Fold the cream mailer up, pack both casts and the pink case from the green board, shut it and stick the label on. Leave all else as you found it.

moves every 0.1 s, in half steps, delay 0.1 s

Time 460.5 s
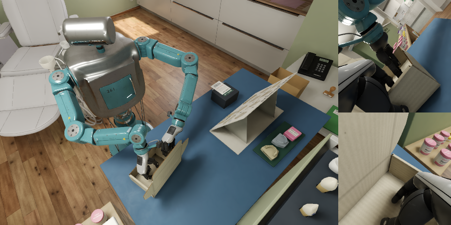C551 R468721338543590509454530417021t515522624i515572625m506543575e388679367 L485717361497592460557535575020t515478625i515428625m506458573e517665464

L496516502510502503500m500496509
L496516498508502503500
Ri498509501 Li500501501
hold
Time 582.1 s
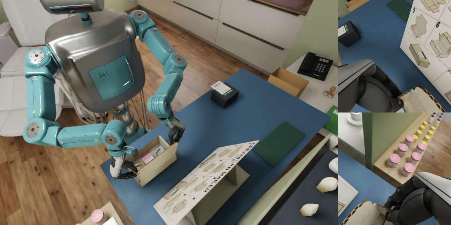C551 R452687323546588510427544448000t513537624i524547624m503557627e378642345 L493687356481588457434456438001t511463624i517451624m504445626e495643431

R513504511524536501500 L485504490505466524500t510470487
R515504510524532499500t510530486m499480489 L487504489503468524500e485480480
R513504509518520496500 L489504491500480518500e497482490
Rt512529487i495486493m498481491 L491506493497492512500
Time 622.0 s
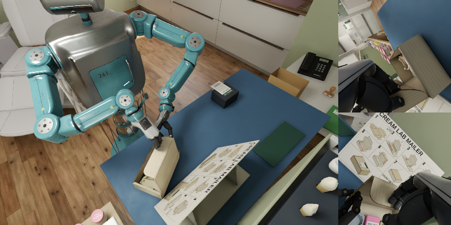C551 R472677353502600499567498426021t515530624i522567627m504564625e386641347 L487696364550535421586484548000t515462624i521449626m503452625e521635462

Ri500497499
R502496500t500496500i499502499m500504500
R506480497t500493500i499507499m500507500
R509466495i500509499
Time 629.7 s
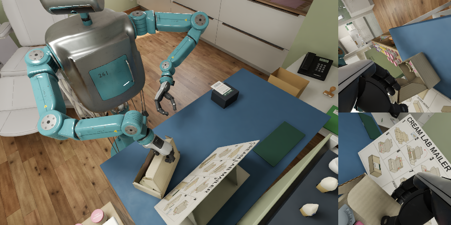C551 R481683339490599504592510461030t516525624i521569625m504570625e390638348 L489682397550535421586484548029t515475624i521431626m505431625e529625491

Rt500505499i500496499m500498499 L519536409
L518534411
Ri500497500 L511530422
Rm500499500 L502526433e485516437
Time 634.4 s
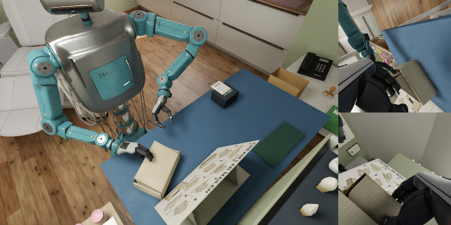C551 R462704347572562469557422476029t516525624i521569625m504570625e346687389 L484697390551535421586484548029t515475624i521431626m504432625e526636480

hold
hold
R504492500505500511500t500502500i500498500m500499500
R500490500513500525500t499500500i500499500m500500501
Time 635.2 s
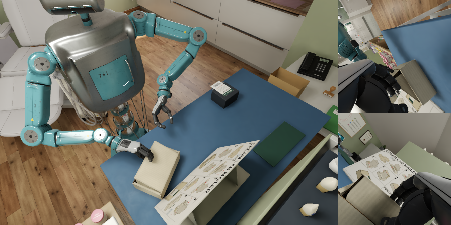C551 R461703347552583478576444467036t515523624i521573626m504574625e345668360 L484697390551535421586484548029t515475624i521431626m504432625e526637480

R492498503516500534500t500491500i500508499m500508499
R493502505514498533500t500488500i500512499m500512499
R491506505513498529500i500512500m500511500
R491508505511500525500i499509500m500507500
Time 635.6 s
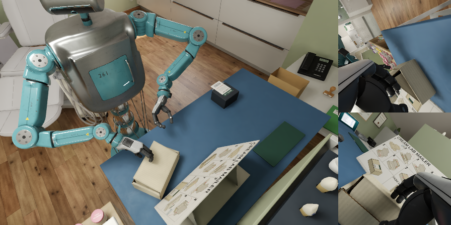C551 R458703348531594486586466463057t515513624i521585625m504585624e350658351 L484697390551535421586484548029t515475624i521431626m504432625e526637480

R493514505508500519500m500503501
R495518505508500515500t500499500
R496520502i500498500m500499501
R496520502i501496501m500497501
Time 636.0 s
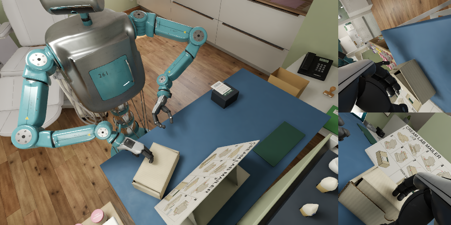C551 R456707349521597491589477461064t515510624i520589625m504589625e353657350 L484698390550535421586484548029t515475624i521431626m504432625e526637480

R498514502i501495501m500496501
hold
R500502500m501495500
Rm501495500
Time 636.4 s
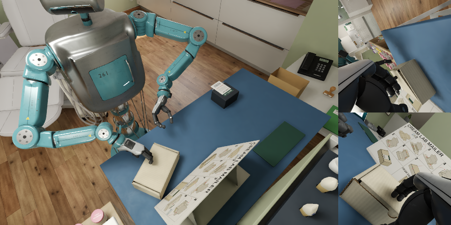C551 R456708349521597491589477461061t515510624i521584626m504587626e353657350 L484697390550535421586484548029t515475624i521431626m504432625e526637480

Rm501495499
R498508500m500495499
R498516500m500495499
R498516500500500502500
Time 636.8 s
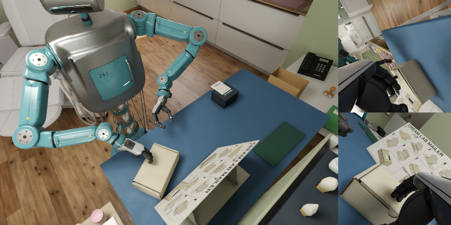C551 R456710350521597491589477461059t515510624i521584626m504584625e352658351 L484697390550535421586484548029t515475624i521431626m504432625e526637480

R500512500
R500508500
R500508500
hold
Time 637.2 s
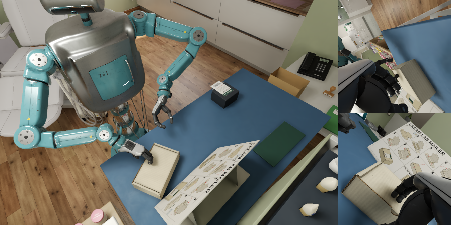C551 R456711349521597491589477462058t515510624i521584626m504582624e352659351 L484697390551535421586484548029t515475624i521431626m504432625e526637480

R498508500m500499501
Rm500500501
Ri500500499
Rm499500501
R500510500
R498512502m499501501
R493512509
R486512518i500500501m500501502
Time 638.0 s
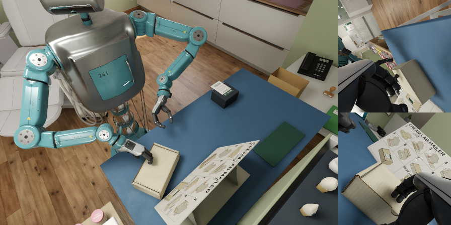C551 R456711350522597490589476462058t515510624i521584625m504584625e352659351 L484697390550535421586484548029t515475624i521431626m504432625e526637480

R483510524
R483510528e490502503
R483510528m502493500e492500503 L500500500
R483510528m502492500e492502503
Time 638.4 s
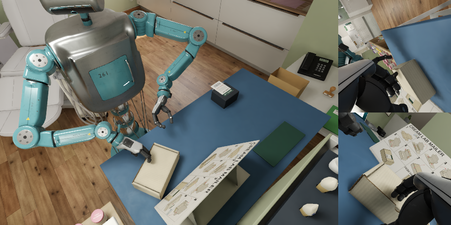C551 R453711354522597490589476461062t515510624i521584626m503590626e349660352 L484697390550535421586484548029t515475624i521431626m504432625e526637480

R488510520m502491499
Rm502490499
Ri500498499m501490499
hold
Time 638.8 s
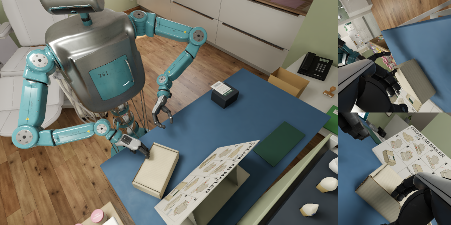C551 R451711357522597490589476461061t515510624i521585626m505587625e349660352 L484698390550535421586484548029t515475624i521431626m504432625e526637480

R496508502m500491499
R496500502
R496488502m500491499
R490464501m500493500
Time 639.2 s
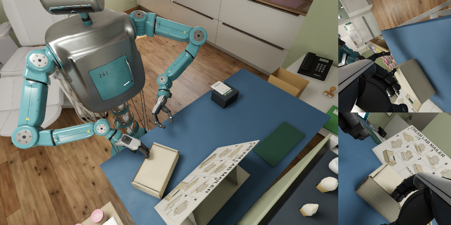C551 R451711357521597491589477461058t515510624i521584625m505582625e348659352 L484698390550535421586484548029t515475624i521431626m504432625e526637480

R483438496m500499500
R473430489i500500501m500505501
R463432478m500506501
R456436469
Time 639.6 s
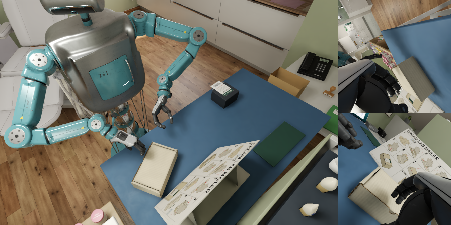C551 R446699355521597491589477461057t515510624i521584625m505580625e343652349 L484697390550535421586484548029t515475624i521431626m504432625e526637480

R451436463m500502500
R449436460
R451442461
R469464475
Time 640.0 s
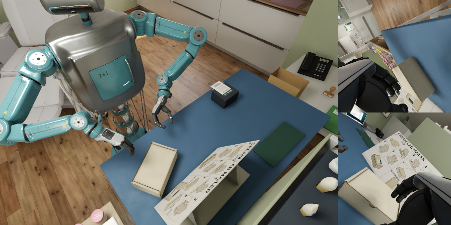C551 R436685348521597491589477461058t515510624i521583626m505583625e331640348 L484697390550535421586484548029t515475624i521431626m504432625e526637480

R489486491
hold
hold
L514488500499488512500t500503500i500497499m500496500
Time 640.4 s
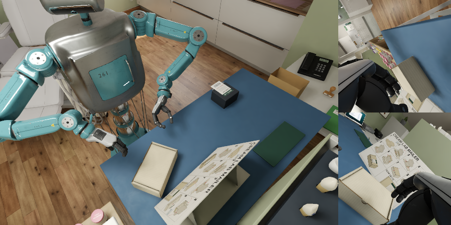C551 R434682346521597491590478462058t515510624i521583626m505583625e329638348 L484698390551535421586484548029t515475624i521431626m504432625e526637480

L530476500499478524500t500506500i500494499m500494500
L541472503498474530500
L541472503498474530500
L541472503500474530500
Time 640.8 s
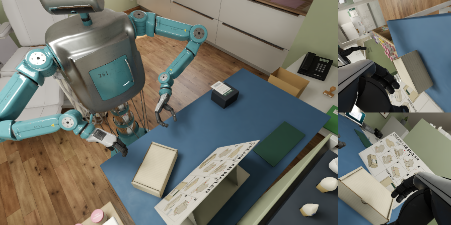C551 R434682346521597491590478461058t515510624i521583626m505583625e329638348 L491693390555543429580498561040t515480624i521426625m504426625e527635487

L540470501500474530500
L540472501497472529500
L540472501497472529500
L541472503498474530500
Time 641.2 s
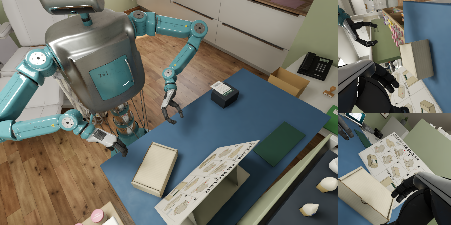C551 R434682346521597491590478461058t515510624i521583626m505583625e329639348 L499688391557555439565515575041t515481624i521425625m504426625e527633492

L542470501498474530500e504476518
L540472501500474530500
L542472501499474528500
L543472503499474528500
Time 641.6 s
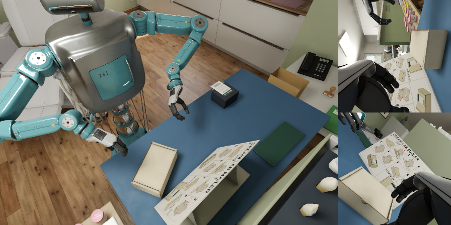C551 R434682346521597491590478461058t515510624i521583626m505583625e329639348 L508682392554567449545528585041t515481624i521425625m504426625e528628495

L543472503500472530500
L543470503498472530500
L543472503497474529500
L543472503497474529500
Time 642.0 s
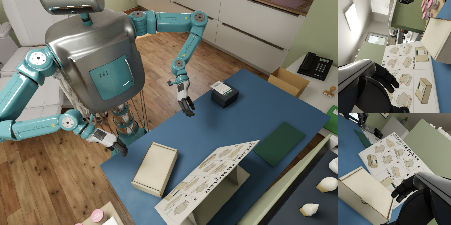C551 R434682346521597491590478461058t515510624i521583626m505583625e329639348 L517677393547578459520536591041t515481624i521425625m504426625e528625499

L542472501500474530500
L543472503500474530500
L543472503499474528500
L543472503497474529500
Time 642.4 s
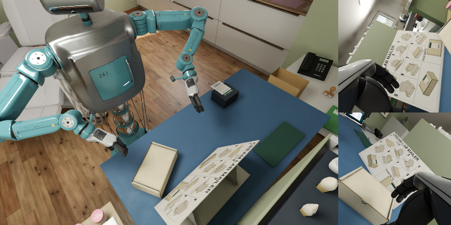C551 R434682346521597491590478461058t515510624i521583626m505583625e329639348 L525671394536587466494539592041t515481624i521425625m504426625e528621501

L545472503498474530500
L545472503500474530500
L545472503499474528500
L543472503499472528500
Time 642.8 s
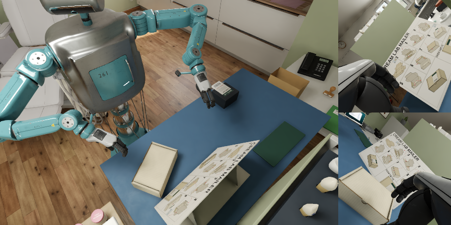C551 R434682346521597491590478461058t515510624i521583626m505583625e329639348 L534665395523593471469535588041t515481624i521425625m504426625e528618502

L543474505500472530500e500482500
L543474505498474530500e500480500
L545474505497474529500
L545474505499474528500
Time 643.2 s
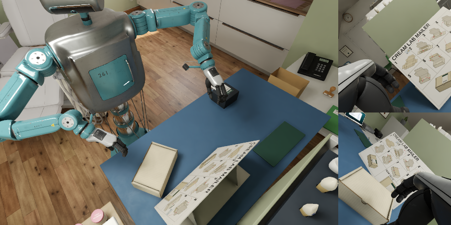C551 R434682346521597491590478461058t515510624i521583626m505583625e329639348 L542660396507596472445527579041t515481624i521425625m504426625e528615502

L545472503499474528500
L545474505500474530500
L545474505500474530500
L543474505497474529500
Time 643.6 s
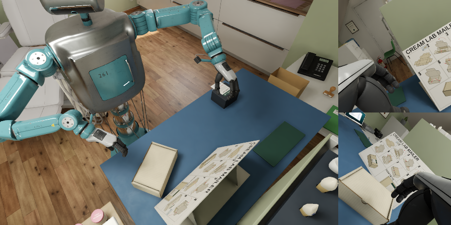C551 R434682346521597491590478461058t515510624i521583626m505583625e329639348 L551654397491595472427513567041t515481624i521425625m504426625e528612499

L543476505499472528500
L545474505499472528500
L545474505499474528500
L543476505498474530500
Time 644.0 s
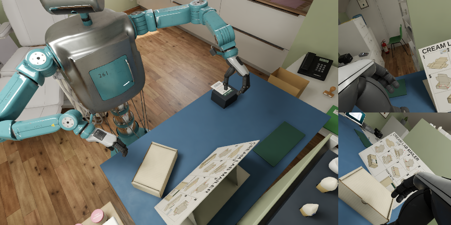C551 R434682346521597491590478461058t515510624i521583626m505583625e329639348 L560649398477592468414497551041t515481624i521425625m504426625e528611495

L543476505498474530500
L543476507499474528500
L543476505499474528500
L543476505499472528500
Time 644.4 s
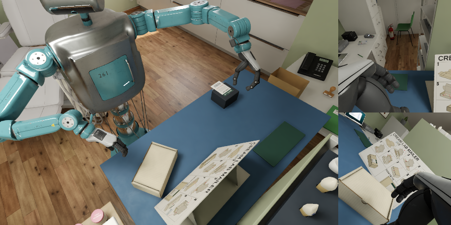C551 R434682346520597491590478461058t515510624i521583626m505583625e329639348 L568643399464585461409477534041t515481624i521425625m504426625e529609489

L539478505499474526500
L525486505500484516500
hold
hold
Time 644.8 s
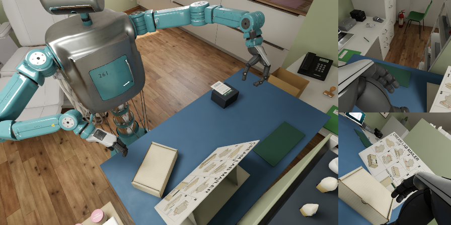C551 R434682346520597491590478461058t515510624i521583626m505583625e329639348 L575640399457578455410463521041t515481624i521425625m504426625e528607483

L500500500500500500500
hold
hold
B500500499
B502502492
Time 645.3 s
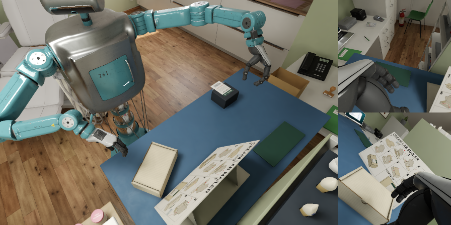C551 R433682346521597491589478461058t515510624i521583626m505583625e329639348 L575640399457578455410463521041t515481624i521425625m504426625e528607483

B505504480
B509507465
B512509451
B515512441
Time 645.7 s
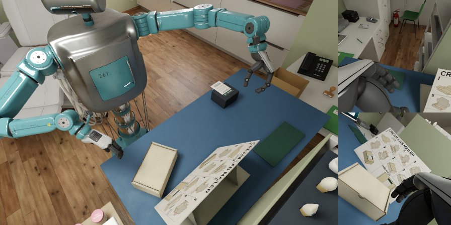C551 R426682342520597489585478453058t515510624i521583626m505583625e323639354 L572640382453578459412463530041t515481624i521425625m504426625e534607470

B517513433
B518514429
B518514427
B518513430
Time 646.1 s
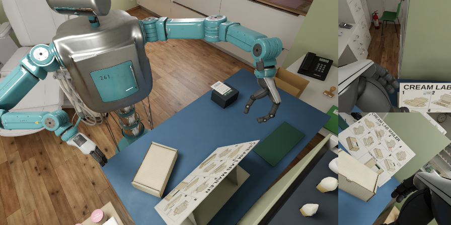C551 R411682336517597485573478436058t515510624i521583626m505583625e312639370 L561640345445578470420463548041t515481624i521425625m504426625e543607438

B516512435
B514511443
B511509454
B508506467
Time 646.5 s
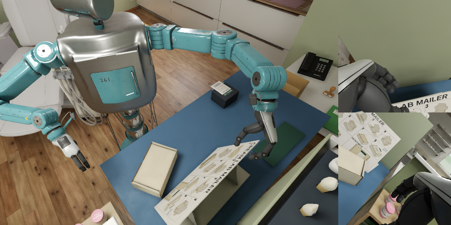C551 R397682334514597483561478424058t515510624i521583626m505583625e305639385 L546640316441578480430463561041t515481624i521425625m504426625e544607412

B505503482
hold
hold
R500500502
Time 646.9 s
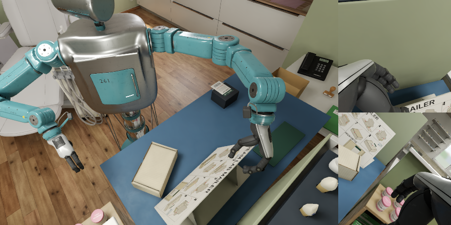C551 R394682334514597482559478422058t515510624i521583626m505583625e304639387 L543640311441578482432463563041t515481624i521425625m504426625e544607407

hold
hold
L493528495500506500500
L487554491500510500500
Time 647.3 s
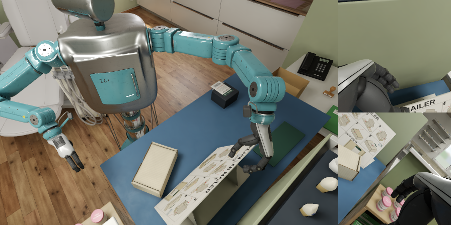C551 R394682334513597482559478422058t515510624i521583626m505583625e304639387 L543641311440578483433463564041t515481624i521425625m504426625e544608407

L484568488500512500500
L482564486498512500500
L481556490498510500500
L479546492500506500500
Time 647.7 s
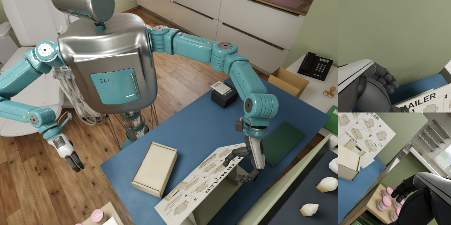C551 R394682334513597482559478422058t515510624i521583626m505583625e304639387 L539655309439578487438463570041t515481624i521425625m504426625e543615405

L479536494
L477530495
L477530497
L479528496
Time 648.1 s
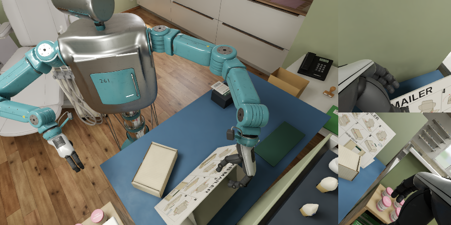C551 R394682334513597482559478422058t515510624i521583626m505583625e304639387 L534662307439578488439463570041t515481624i521425625m504426625e543618404

L488518497
hold
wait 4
L500498502
hold
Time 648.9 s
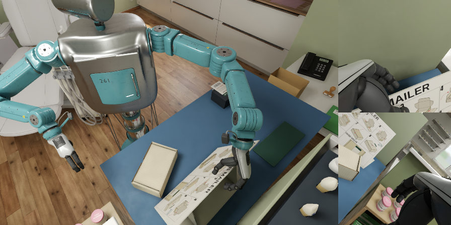C551 R394682334513597482559478422058t515510624i521583626m505583625e304639387 L533664307439578488439463570041t515481624i521425625m504426625e543618404

hold
hold
Lt500495500i500504500m500505500
hold
hold
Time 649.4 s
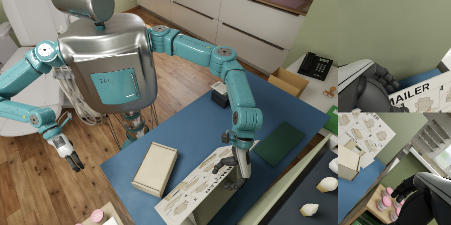C551 R394682334513597482559478422058t515510624i521583626m505583625e304639387 L533664307439578488439463570037t515479624i521427625m504428625e543618404

Lt500497500i500503500m500505500
Lt500497500i500503500m500505500
Li500503500m500505500
Lt500497500i500503500m500505500
